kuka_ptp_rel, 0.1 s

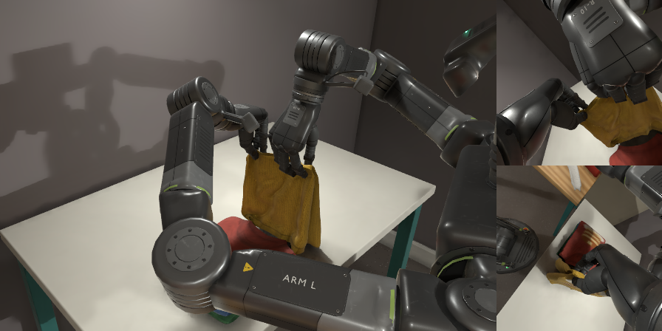R joints 116 33 -73 109 109 -93 7, 388 -76 217, -8 -34 -94, 25 90 -35, 4, tips 14 35 125, 21 54 125, 4 54 125, -13 51 122, -27 51 110. L joints 99 15 -67 75 120 -67 -41, 502 -101 217, -7 -34 -94, 15 92 -35, 0, tips 16 -34 125, 25 -48 125, 3 -49 125, -13 -47 122, -27 -49 109. Torso joints 178. Base. Camera 127 630 629, 42 -77 -48, -87 -49 3

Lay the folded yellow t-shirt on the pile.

R: PTP_REL {A1 0.05, A2 -1.22, A3 -0.25, A4 -0.78, A5 -0.34, A6 0.01, A7 0.38}
R: GRIP(0.0)
L: PTP_REL {A1 -0.36, A2 0.66, A3 0.39, A4 -0.01, A5 0.31, A6 -0.52, A7 -0.45}
